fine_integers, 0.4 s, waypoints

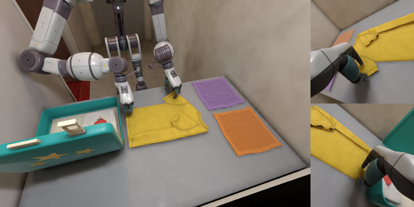R 560 -85 40, 0 -6 -100, 100 -7 0, 21, tips 21 29 153, 22 87 155, 9 54 93. L 517 197 38, 0 -1 -100, -91 -41 1, 22, tips 21 -28 153, 22 -87 155, 9 -54 92. Base. Camera 1086 -107 690, -61 21 -76, 31 95 2
55988,-8532,3965,22747,21107,-628,2150,2110,2879,15321,2250,8716,15496,892,5423,9279,51730,19659,3830,26275,-17065,20,2185,2120,-2841,15338,2224,-8727,15455,876,-5406,9245,0,0,0

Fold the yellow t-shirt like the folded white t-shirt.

55964,-8748,2408,22748,21112,-640,2180,2125,2857,15322,2240,8669,15492,890,5422,9289,51794,19719,2104,26269,-17072,11,2169,2139,-2830,15337,2177,-8744,15448,872,-5337,9209,1,1,0
